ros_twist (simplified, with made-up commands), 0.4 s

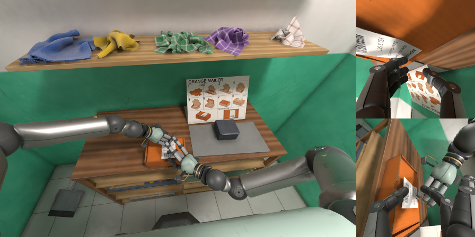R 421 -4 916, 64 72 -26, 38 0 93, 24, tips 0 -24 143, 23 97 134, 0 18 147, -23 99 132. L 551 -3 899, 29 -62 -73, 90 44 -3, 30, tips 0 24 145, 23 -25 147, 0 -23 146, -23 -23 146. Base. Head -7 48. Camera 129 -9 1509, 67 -8 -74, -12 -99 0

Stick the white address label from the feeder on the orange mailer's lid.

right_twist: {linear: {x: 0.004, y: -0.001, z: -0.003}, angular: {x: 0.00, y: 0.00, z: 0.00}}
right_gripper: {position: 0.021}
right_thumb: {thumb_x: 0.000, thumb_y: 0.008, thumb_z: 0.005}
right_index: {index_x: 0.000, index_y: 0.000, index_z: 0.000}
right_middle: {middle_x: 0.000, middle_y: 0.000, middle_z: 0.000}
right_ring: {ring_x: 0.000, ring_y: 0.004, ring_z: -0.002}
left_twist: {linear: {x: 0.001, y: 0.000, z: -0.001}, angular: {x: 0.00, y: 0.00, z: 0.00}}
left_gripper: {position: 0.030}
left_thumb: {thumb_x: 0.000, thumb_y: 0.000, thumb_z: 0.000}
left_index: {index_x: 0.000, index_y: 0.003, index_z: 0.000}
left_middle: {middle_x: 0.000, middle_y: 0.000, middle_z: 0.000}
left_ring: {ring_x: 0.000, ring_y: 0.000, ring_z: 0.000}
cmd_vel: {linear: {x: 0.000, y: 0.000}, angular: {z: 0.000}}
head: {pan: 0.00, tilt: 0.00}
